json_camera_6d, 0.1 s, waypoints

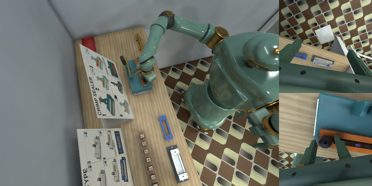R 37 -76 869, 2 37 93, -63 -72 30, 42. L 425 148 577, 2 37 93, 39 85 -35, 110. Base. Camera 876, -2 -37 -93
{"right": {"position": [0.037, -0.076, 0.869], "rotation": [-0.778, 0.589, -0.219, -0.628, -0.720, 0.296], "gripper": 0.042}, "left": {"position": [0.425, 0.148, 0.577], "rotation": [0.922, -0.365, 0.127, 0.386, 0.855, -0.347], "gripper": 0.110}, "base": [0.000, 0.000, 0.000]}

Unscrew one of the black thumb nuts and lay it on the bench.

{"right": {"position": [0.037, -0.076, 0.869], "rotation": [-0.917, 0.375, -0.135, -0.398, -0.852, 0.339], "gripper": 0.042}, "left": {"position": [0.425, 0.148, 0.577], "rotation": [0.922, -0.365, 0.128, 0.386, 0.855, -0.347], "gripper": 0.110}, "base": [0.000, 0.000, 0.000]}
